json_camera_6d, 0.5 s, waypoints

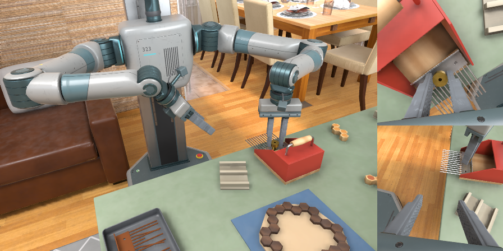R 55 -3 932, 64 47 61, 39 48 -78, 70. L 306 60 982, 7 84 54, -99 1 11, 29. Camera 653, -7 -84 -55
{"right": {"position": [0.055, -0.003, 0.932], "rotation": [0.660, -0.741, -0.126, 0.392, 0.483, -0.783], "gripper": 0.070}, "left": {"position": [0.306, 0.060, 0.982], "rotation": [-0.090, 0.546, -0.833, -0.994, 0.005, 0.111], "gripper": 0.029}}

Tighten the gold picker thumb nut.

{"right": {"position": [0.055, -0.003, 0.932], "rotation": [0.660, -0.741, -0.126, 0.392, 0.483, -0.783], "gripper": 0.070}, "left": {"position": [0.306, 0.059, 0.983], "rotation": [0.027, 0.549, -0.836, -0.997, 0.073, 0.015], "gripper": 0.044}}
